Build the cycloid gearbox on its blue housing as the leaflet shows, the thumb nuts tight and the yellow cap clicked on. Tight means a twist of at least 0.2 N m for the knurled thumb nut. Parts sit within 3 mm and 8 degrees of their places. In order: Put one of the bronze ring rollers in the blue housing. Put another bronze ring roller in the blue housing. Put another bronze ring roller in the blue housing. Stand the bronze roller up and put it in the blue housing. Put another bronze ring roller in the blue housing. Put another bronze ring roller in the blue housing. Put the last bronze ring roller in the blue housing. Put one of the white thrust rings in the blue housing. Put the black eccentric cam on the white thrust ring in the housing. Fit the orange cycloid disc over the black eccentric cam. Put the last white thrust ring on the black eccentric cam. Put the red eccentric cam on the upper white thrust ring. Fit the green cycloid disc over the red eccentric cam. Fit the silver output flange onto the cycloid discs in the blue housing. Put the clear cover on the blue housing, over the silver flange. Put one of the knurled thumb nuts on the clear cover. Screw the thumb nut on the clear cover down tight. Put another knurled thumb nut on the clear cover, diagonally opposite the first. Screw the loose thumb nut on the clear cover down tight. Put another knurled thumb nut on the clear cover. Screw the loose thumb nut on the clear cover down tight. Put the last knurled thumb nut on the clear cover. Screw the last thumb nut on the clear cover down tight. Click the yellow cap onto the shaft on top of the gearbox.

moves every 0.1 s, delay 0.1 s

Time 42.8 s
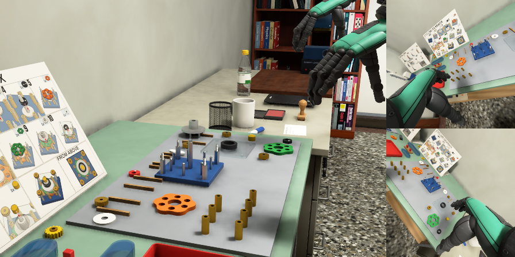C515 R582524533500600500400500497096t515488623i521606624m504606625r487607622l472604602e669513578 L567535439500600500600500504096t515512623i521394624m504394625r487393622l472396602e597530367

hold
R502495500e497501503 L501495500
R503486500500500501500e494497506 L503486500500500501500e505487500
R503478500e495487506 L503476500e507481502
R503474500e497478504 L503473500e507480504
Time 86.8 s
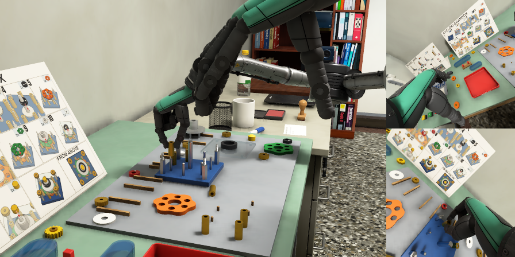C515 R488574491500600500401500515002t515534624i516556626m506545563r490542556l478542551e587546524 L518520358500600500598500479096t515512623i521394624m504394625r487393622l472396602e572521292

R500504500498500502500
R500505500
R500505500
R500506500
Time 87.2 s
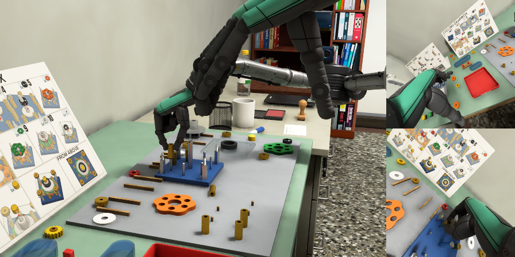C515 R488576491498600498401499515002t515534624i516556626m506545563r490542556l478542551e588546525 L518520359500600500598500479096t515512623i521394624m504394625r487393622l472396602e572521292

R500506500
R500505500t503517494r500501500
R500505500
R500505500
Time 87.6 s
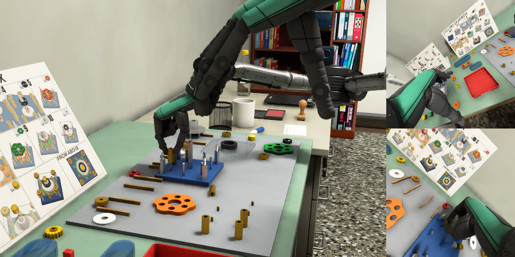C515 R488578491498600498401499515002t515534624i516556626m506545563r490542556l478542551e588547525 L518520358500600500598500479096t515512623i521394624m504394625r487393622l472396602e572521292

R501505500
R501505500
R500506500
R500506500
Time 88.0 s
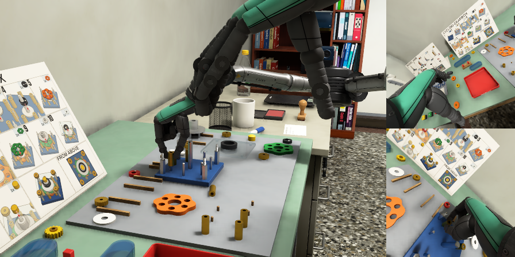C515 R488581491498600498401499515002t516534624i516556626m506545563r490543556l478542551e588548525 L518520358500600500598500479096t515512623i521394624m504394625r487393622l472396602e572521292

R500506500
R500505500
R500504500
hold
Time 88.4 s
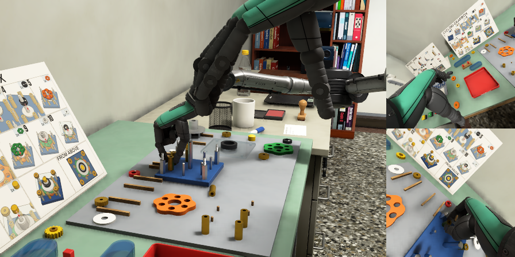C515 R488583491498600498401499515002t516534624i516556626m506545563r490543556l478542551e589549525 L518520358500600500598500479096t515512623i521394624m504394625r487393622l472396602e572521292

hold
hold
Rt501509497i501491497
R500498500t500501500i500499500
R500499500t500499500i500501500
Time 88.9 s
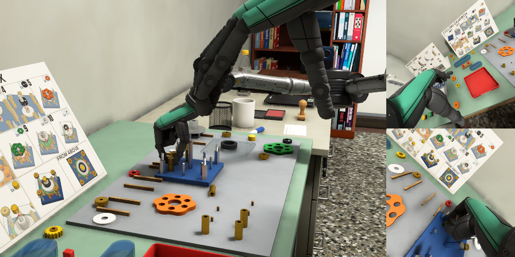C515 R488584491498600498401499515002t516534624i516556626m506545563r490543556l478542551e589549525 L518520358500600500598500479096t515512623i521394624m504394625r487393622l472396602e572521292

R501498499t500499500i500502500
R501491499t500498500
R500479500t501498500i500502500e497497499
R500466500
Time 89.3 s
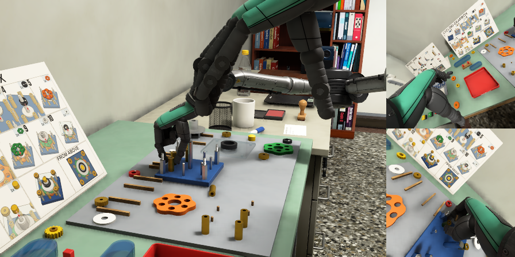C515 R488582491498600498401499515005t515531624i516559626m506545563r490543556l478542551e589549525 L518520358500600500598500479096t515512623i521394624m504394625r487393622l472396602e572521292

R501459499t500499500i499504500m500500502r500498502l500499501
R502462498502500500500t499501500m500499507r500499504l501498505
R505472495504500499500t499500500i499503500m500500506r500497505l500498504
R509488489508500499500t499496500i499506500m500500504r500499506l501498506
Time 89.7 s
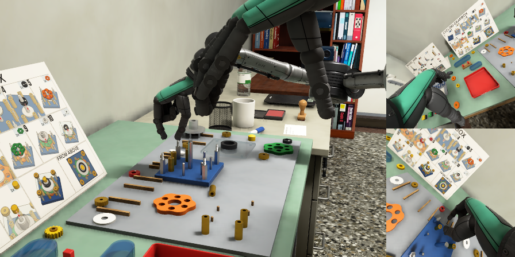C515 R488567491498600499401498515008t516530624i516562626m506544565r490541558l478541552e586544524 L518520358500600500598500479096t515512623i521394624m504394625r487393622l472396602e572521292

R512501484513499499500m500498504r500500504
R515508480516499498500m500498504r500500504l501499504
R517510478517499497500m500499504
R518511477518499498500r500500502
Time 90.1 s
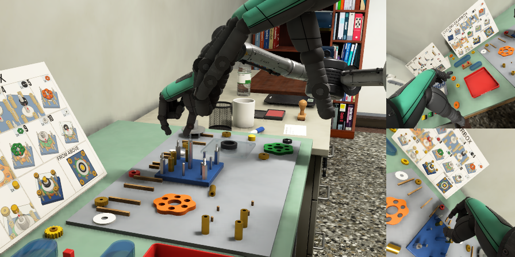C515 R493566485500599516401498514013t515526624i515567626m506542571r490541564l479539558e583542523 L518520358500600500598500479096t515512623i521394624m504394625r487393622l472396602e572521292

R518510477518499498500r500500501
R518510477518499498500m500501501e484495486
R518511477518499497500m500501501e483490485
R518511478518499497500e482487483
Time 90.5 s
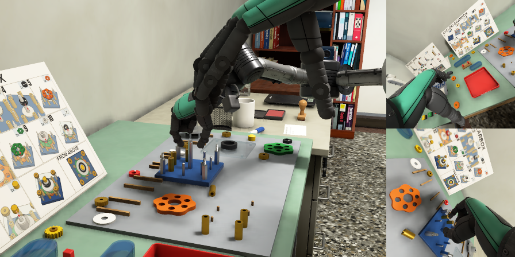C515 R500570476503591541401498512014t515526624i515568626m507543573r490540566l479539559e577541518 L518520358500600500598500479096t515512623i521394624m504394625r487393622l472396602e572521292

R518511478518499497500e481486480
R517511479517499497500e481486478
R515512481515499498500e482486478
R510519487511500499500e486488482
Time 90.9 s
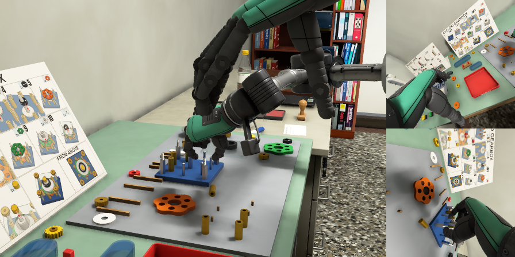C515 R508575468506577563400499510015t515526624i515568626m507543574r490540566l479539559e569536510 L518520358500600500598500479096t515512623i521394624m504394625r487393622l472396602e573521292

R506526493506500499500e491491486
R503523497503500499500e495494491
R501516499e497497495
R501509500e499499499
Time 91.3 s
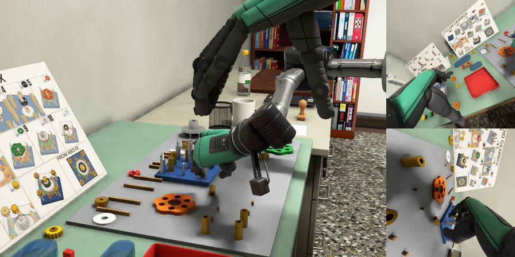C515 R511583464507569572400500509015t515526624i515568626m507543574r490540566l479539559e565532504 L518520358500600500598500479096t515512623i521394624m504394625r487393622l472396602e573521292

hold
hold
hold
hold
hold
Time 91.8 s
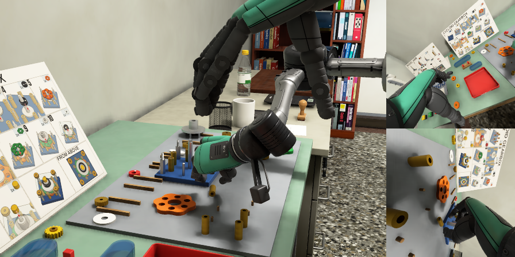C515 R511586464507569572400500509015t515526624i515568626m507543574r490540566l479539559e565531504 L518520358500600500598500479096t515512623i521394624m504394625r487393622l472396602e573521292

hold
R500507500e499497499
R500513500499500500500e498495497
R500514500e498495496
R500511500e498496496
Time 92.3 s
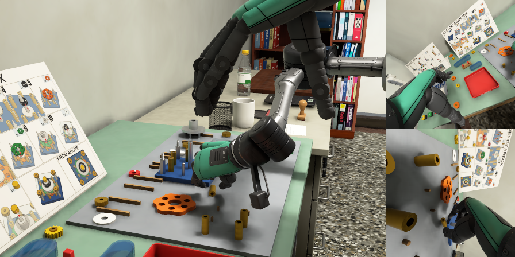C515 R511589464507570571400500509015t515526624i515568626m507543574r490540566l479539559e564530503 L518520358500600500598500479096t515512623i521394624m504394625r487393622l472396602e572521292

R500507500
hold
hold
Rt500503500i500495499
Rt500505500i501493499
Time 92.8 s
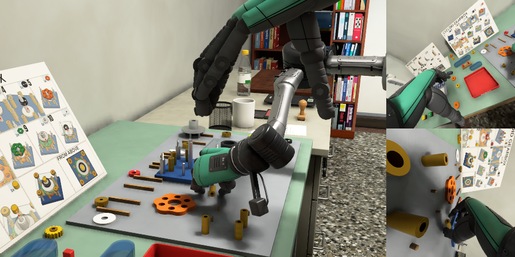C515 R511592464507570571400500509015t515526624i515568626m507543574r490540566l479539559e564530502 L518520358500600500598500479096t515512623i521394624m504394625r487393622l472396602e573521292

Ri501493500
Rt500504500
Rt500504500i500496500
Rt500504500i500494500
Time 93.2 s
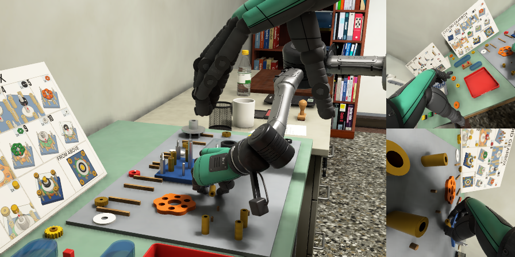C515 R511592464507570571400500509007t515531624i516561626m507543574r490540566l479539559e564530502 L518520358500600500598500479096t515512623i521394624m504394625r487393622l472396602e573521292

Rt500504500
Rt500501500i500498500
Rt501507498i501493497m500500499r500500499
Rt501513495i502487494m500500497r500500497l500500498
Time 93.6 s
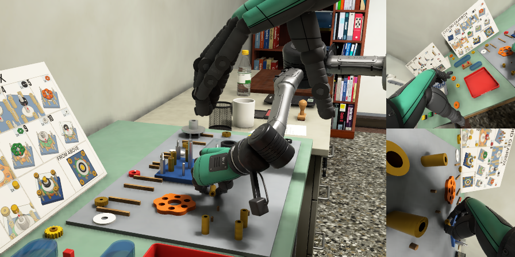C515 R511592464507570571400500509003t515533625i516559626m507544574r490540566l479539559e564529502 L518520358500600500598500479096t515512623i521394624m504394625r487393622l472396602e573521292

Rt502517494i503483493l501500497
Rm500500497r500500497
Rt503517494m500500497r500500497l501501497
Rm500500497
Rm500500497r500500497l500500498
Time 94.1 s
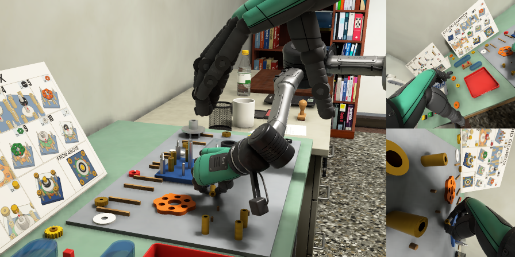C515 R511592464507570571400500509001t515535624i516557625m507544570r490540562l479539556e564529502 L518520358500600500598500479096t515512623i521394624m504394625r487393622l472396602e573521292

R500498500m500500497r500501497l500500498
R500489500e500488500
R500477500t502516495m500500497r500501497l500501498e500475499
R500462500e502459497
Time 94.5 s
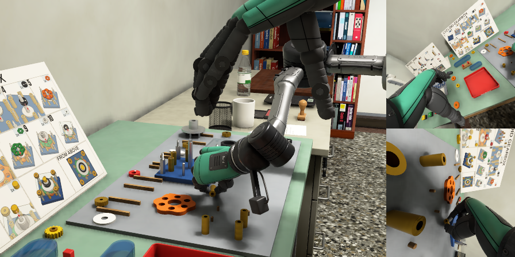C515 R511590464507570571400500509000t515536624i516556625m507544567r490541559l479539553e564528502 L518520358500600500598500479096t515512623i521394624m504394625r487393622l472396602e573521292

R501452500m500500497r500501498e506451497
R501452500m500501498l500501499e508461499
R501459500e508475502
R500472504496500500500r499501499l500501499
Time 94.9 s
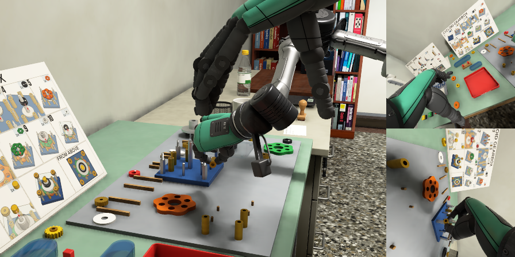C515 R511573464506570571400500509000t516536624i516556625m507544564r490542557l479540552e566510501 L518520358500600500598500479096t515512623i521394624m504394625r487393622l472396602e572521292

R500484508491500500500
R500493511486500500500i502490496
R500499513483500500500r500501500
R501500497504500500500t499499502i499502502m499499511r500498510l501498509
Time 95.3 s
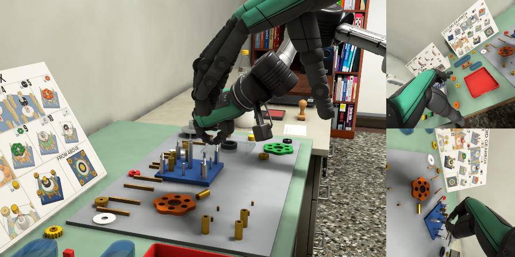C515 R511565466506578562400501509000t516541623i517551623m507545563r490542556l478541551e571507508 L518520358500600500598500479096t515512623i521394624m504394625r487393622l472396602e572521292

R501500491i499502502
Rt499501502i499500502
Rt500502500i500498500m500500503r500500503l500500502
Rt501509497i501492497m500500499r500500499l500500499
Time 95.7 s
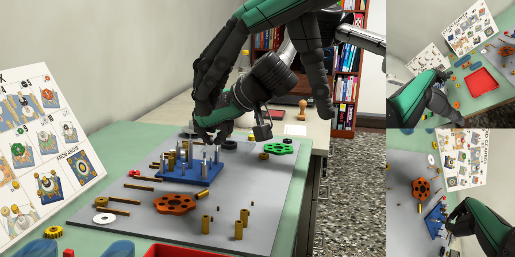C515 R511565466506576565400501509000t515539625i516553626m506544573r490540565l479539559e570507507 L518520358500600500598500479096t515512623i521394624m504394625r487393622l472396602e572521292

Rt502516494i503485494m500500497r500500497l500500497
R500500499500501500500t502516494i503485494r500500498l501500498
R498502498500503500500t501506497i501494497m500500499
R497505498499506500500t500492500i498508500m500500502r500500502l500500501
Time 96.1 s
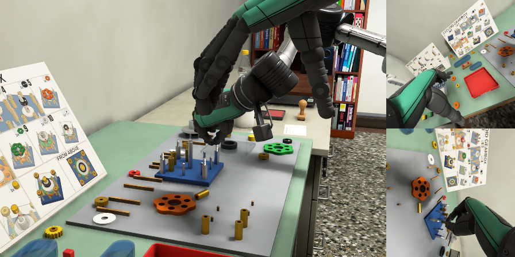C515 R511565466507576565400501509000t515542624i518551625m506544571r490540564l479539558e570507506 L518520359500600500598500479096t515512623i521394624m504394625r487393622l472396602e572521292

R496508497499510500500t500484500i498516500m500500503l500500502
R494510496499513501500i498515501r500500502e489501482
R494511496499514500500e489494476
R494511496500514500500e490493475
